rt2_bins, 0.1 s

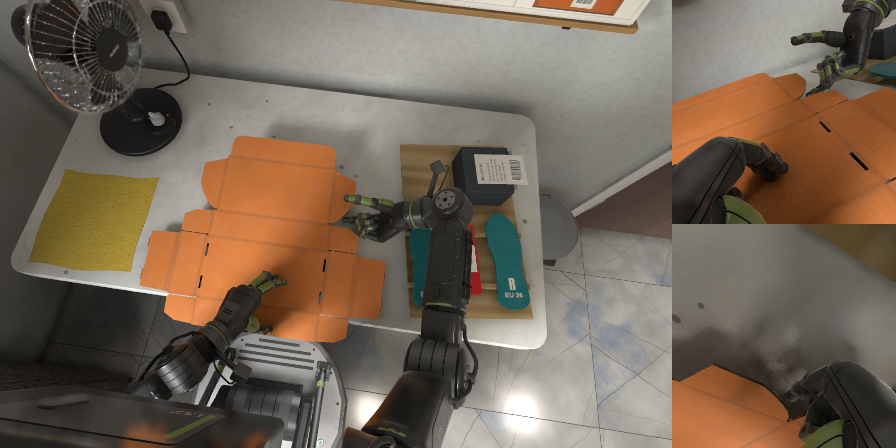R 479 -180 79, 3 100 -1, -8 0 -100, 62, tips 15 -5 124, 15 99 125, 6 44 75, -10 40 66, -22 39 60. L 262 -47 19, 20 -42 -88, -96 8 -26, 88, tips 15 5 124, 24 -98 125, 6 -99 125, -10 -40 66, -22 -39 60. Base. Camera 173 -187 809, 35 4 -94, 14 -99 1

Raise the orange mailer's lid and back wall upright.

0 128 135 128 128 128 128 92 128 128 128 128 128 128 128 128 128 128 128 128 128 128 128 128 128 128 128 128 128 22 128 128 128 128 128 128 128 128 128 128 128 128 128 128 128 128 128 128
